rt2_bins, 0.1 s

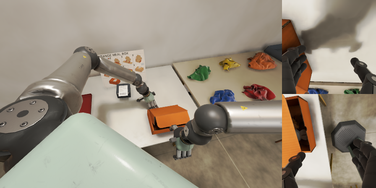R 318 -40 217, 8 7 -99, -75 -65 -10, 108, tips 0 -64 145, 23 62 146, 0 62 146, -23 62 146. L 572 200 44, 28 -32 -90, 76 65 1, 100, tips 0 59 145, 23 -59 146, 0 -59 146, -23 -59 147. Base. Head 32 53. Camera 119 40 782, 51 32 -80, 52 -85 0

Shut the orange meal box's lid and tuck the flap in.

0 133 132 133 128 128 128 37 128 128 128 128 128 128 128 128 128 128 128 128 128 128 128 128 128 128 52 128 128 128 128 128 128 128 128 128 128 128 128 128 128 128 128 128
